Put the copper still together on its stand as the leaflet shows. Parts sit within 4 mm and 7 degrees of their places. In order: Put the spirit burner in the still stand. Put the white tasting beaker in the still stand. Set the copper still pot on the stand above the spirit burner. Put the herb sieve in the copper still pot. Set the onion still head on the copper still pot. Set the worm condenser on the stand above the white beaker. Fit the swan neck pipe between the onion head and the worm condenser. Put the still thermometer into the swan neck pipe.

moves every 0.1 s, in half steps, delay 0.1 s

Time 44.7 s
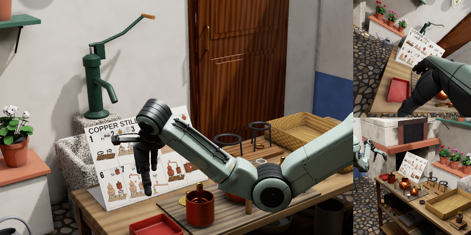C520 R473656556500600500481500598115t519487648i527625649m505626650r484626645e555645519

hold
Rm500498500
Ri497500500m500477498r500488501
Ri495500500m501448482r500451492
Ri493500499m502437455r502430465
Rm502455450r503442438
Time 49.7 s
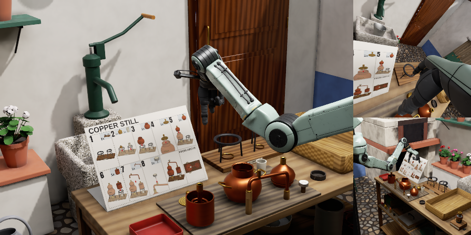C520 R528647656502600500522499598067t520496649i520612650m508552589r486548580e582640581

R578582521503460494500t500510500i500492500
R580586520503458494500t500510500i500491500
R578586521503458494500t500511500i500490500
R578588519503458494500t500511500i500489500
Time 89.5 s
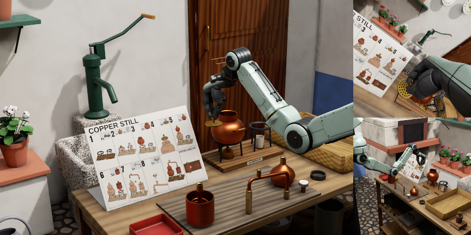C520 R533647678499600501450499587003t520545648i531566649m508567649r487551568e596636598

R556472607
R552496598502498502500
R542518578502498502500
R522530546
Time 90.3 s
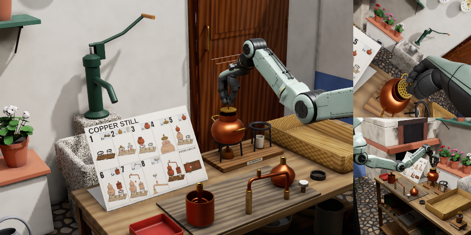C520 R547649705498600501448498585003t520545648i531566649m508567649r487551568e604625610

hold
hold
hold
R500506498502500500500
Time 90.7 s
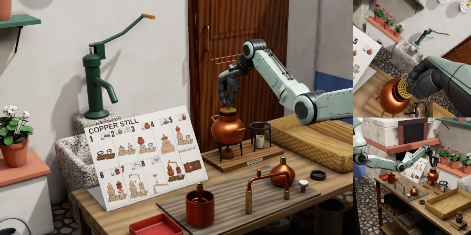C520 R547649705498600502448498585003t520545648i531566649m508567649r487551568e604625610

R500514496
R500522496502500498500
R500524500
R500524500
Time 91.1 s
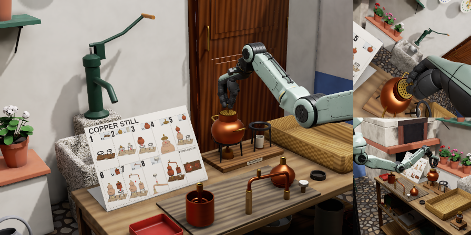C520 R547653704500600503448497585003t520545648i531566649m508567649r487551568e604628608

R500522500
R500520500
R500516500
R500508498t501509498m500495498
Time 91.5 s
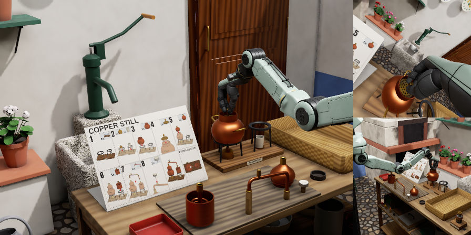C520 R547657704499600503448497585003t520545648i531566649m508567649r487551568e605629608

R500502498
hold
hold
R500502502t501506498i499497499m500496498
Rt500502500i500499500m500498500
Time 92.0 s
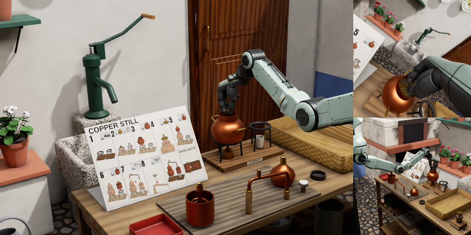C520 R547658704499600503448497585004t520545648i531567649m508568650r487551568e605629608

Rt500499500i500501500m500501500
hold
Ri500501500m500501500
R500500500t500499500i500501500m500501500
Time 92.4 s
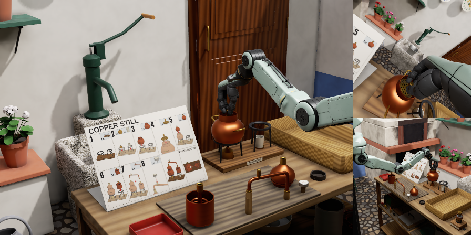C520 R547658704499600503448497585007t520543649i531568650m508569650r487551568e605629608

Rt500497500i500503500m500503500
Rt500494500i500507500m500507500r500499503
Ri500506500m500506500r500498507
Rt500497500m500503500r500497508
Rr500499507
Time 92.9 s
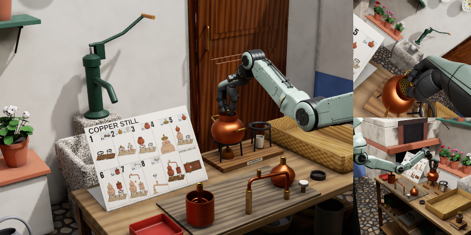C520 R547658704499600503448497585019t520538649i531575650m508576650r487549573e605629608

R500496500t500499500i499501500m500501500r500500505
R500484500t500498500i499502500r500500503
R504470496
R518458478m500501500
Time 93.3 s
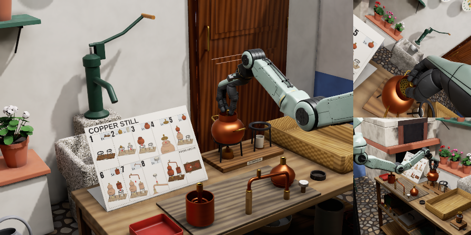C520 R547655704499600503448497585022t520536649i530576650m508577650r487549579e605629608

R534456459t500498500i500501500m500502500
R547480441498502500500t500495500i500505500m500505500
R556506432t500494500i500505500m500505500
R559522426498504500500t500496500
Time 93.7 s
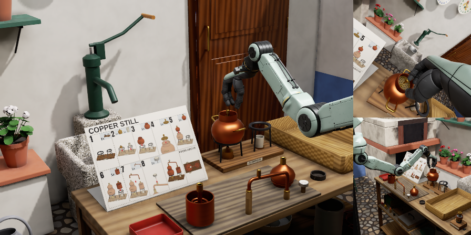C520 R554649694499600503449497586029t520532649i530580650m508580650r487548579e609640603

R565530419496504498500
R570540413496504498500
R574546411496504498500
R575552406496504498500
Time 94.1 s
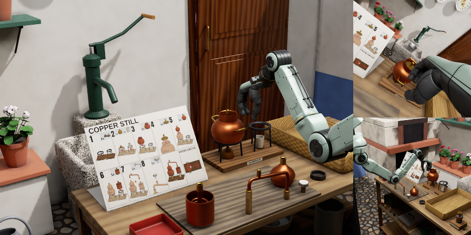C520 R569656677499600503452497587033t519530649i530582650m508582650r487548579e618658590

R573556407496506498500
R572560409494506499500
R565560419
R554558435496504498500
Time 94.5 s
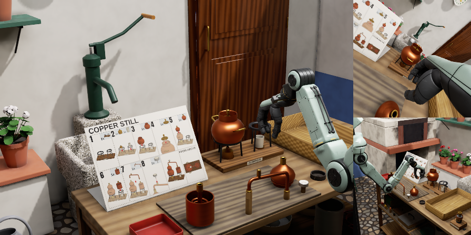C520 R584668657499600501455498589034t519530649i530582650m508582650r487548579e628673572

R536546456
R520532476
R507518491
hold
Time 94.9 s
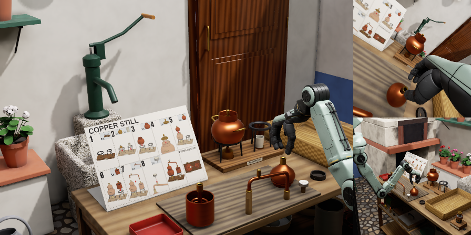C520 R591677648499600500456499590034t519530649i530582650m508582650r487548579e633677564

R500500500
hold
R500500500
R500510500
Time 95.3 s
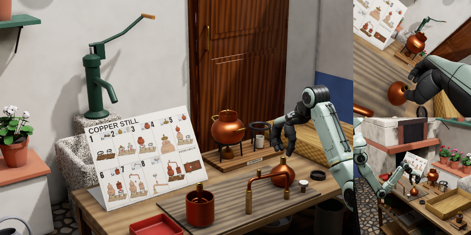C520 R591677648499600500456500590034t519530649i530582650m508582650r487548579e633677564

R502522500500500498500
R502532498
R500534498t500503500i500499500m500498500
R500532498t500506500i500496500m500495500
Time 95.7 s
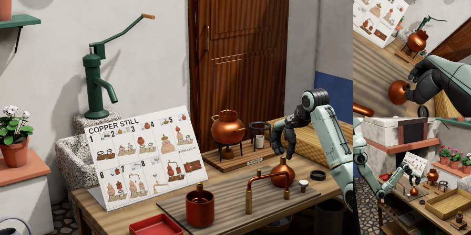C520 R591682648500600500456500590033t519530649i530582650m508582650r487548579e634679560

R500526500m500495500
R500514500i500496500
Rt500504499i500499500m500498499
Rt500501500m500499500
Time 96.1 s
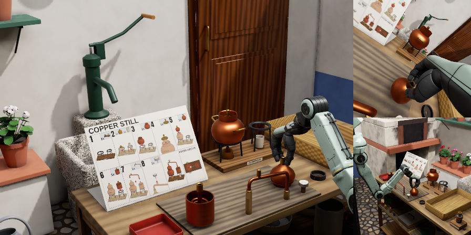C520 R591687648500600500456500590022t520536649i530577650m508577650r487548579e635680558

Rt500501500m500499500
Rt500506498i500497499m500497499r500500499
Rt500501500i500498500m500498500r500500501
Rt500502501i500497501m500496501r500500501
Rt500496501i500497501m500496501
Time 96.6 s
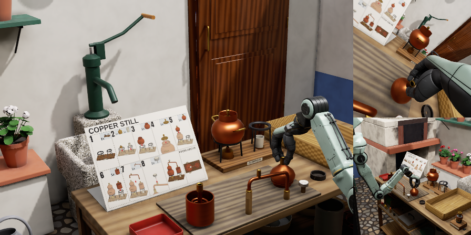C520 R591687648500600500456500590017t520539648i530576650m508575649r487548579e635680558

Ri500495500m500498500
Ri500494500m500501500
Ri500494500
Rt500506499i500498499m500496499r500500499
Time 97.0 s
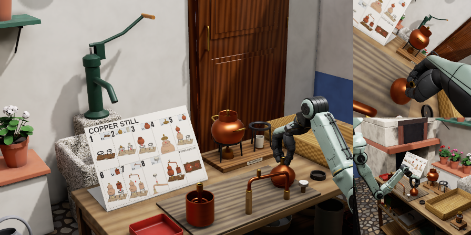C520 R591687648500600500456500590017t519536649i531571651m508573650r487548580e635680558

Rt501512497i499497497m500493497r500500496
Rt501510498i499498498m500495498
R500490500i499496499m500497499r500500496
R500476500t501509498i499494499m499496499r500500497
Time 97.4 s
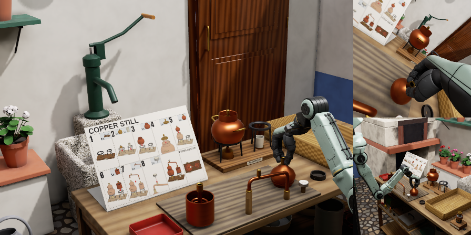C520 R591687648500600500456500590013t519539648i530571649m508570649r487548576e635679559

R500460500t501511497i499493498m499494498r500500497
R500452500r500500497
R500456500t502513496i499493497m500494497r500501497
R500470500t502515495i499492497m500494497r500501497
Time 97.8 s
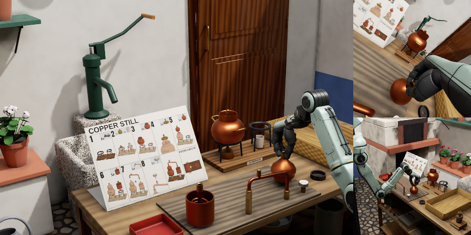C520 R591678648500600500456500590011t519539648i531570650m508569649r487549572e633677564

R500484500t502517495m500493497r500501497
Rt502516495r500501497
Rr500501498
Rr500502499
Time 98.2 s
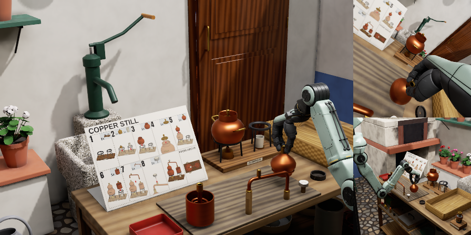C520 R591675648500600500456500590011t519540648i531570649m508569649r487550568e632677565

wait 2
R500500500
hold
R500500500
hold
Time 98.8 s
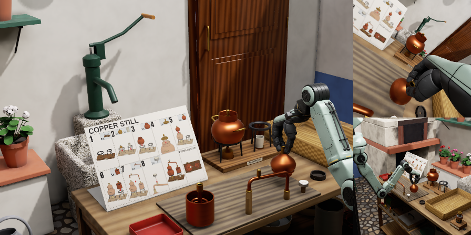C520 R591676648500600500456500590011t519540648i531570649m508569649r487552568e632677565

hold
R496488504
R491472511
R478452526500498500500
R468438541
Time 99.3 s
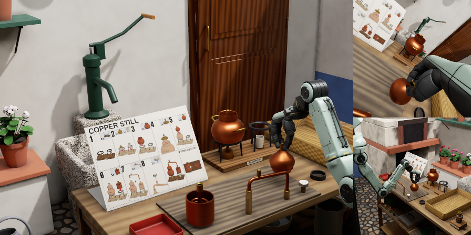C520 R589670651500600500456500590011t519540648i531570649m508569649r487552568e630674570

R455424557502496500500
R448416567
R445414572502496500500
R441416572
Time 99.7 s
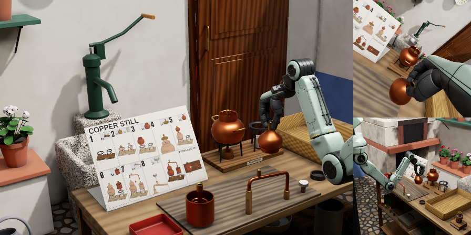C520 R578653665501600500453500588011t519540648i531570649m508569649r487552568e620660589

R441420574502496502500
R441422576504496502500
R439426578504496502500
R437430578
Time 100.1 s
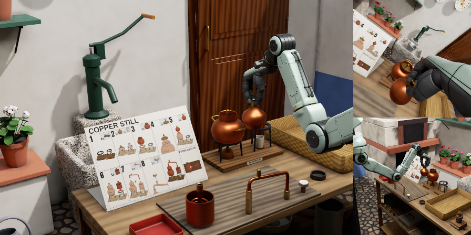C520 R565636682501600501451500587011t519540648i531570649m508569649r487552568e610640603

R441442574504498502500
R446452569504496502500
R450470565
R454492563504498502500
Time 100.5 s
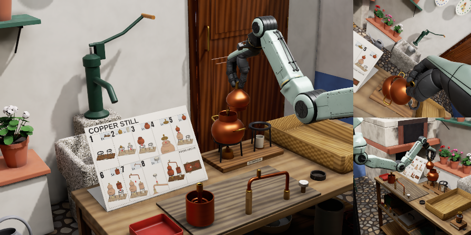C520 R552626698501600501449499586011t519540648i531570649m508569649r487552568e603619612

R459512552
R475522531
R491524511504500502500
R500516502
